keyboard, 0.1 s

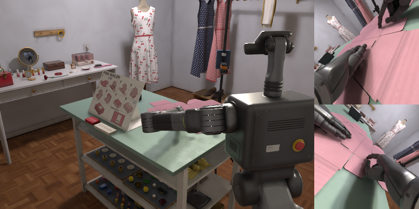R 353 726 1546, -14 96 22, -51 -27 82, 0, tips 33 78 95, 30 114 119, 5 40 64, -10 38 59, -22 37 54. L 160 755 1491, 4 96 27, -14 27 -95, 30, tips 55 -104 75, 27 -144 97, 3 -154 100, -18 -145 97, -40 -123 85. Base. Camera 1516, 0 37 93, 100 0 0

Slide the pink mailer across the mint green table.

R> d11 s7 e1 index -1 -2 1 L> d10 s12 e1 x15 middle 1 1 1
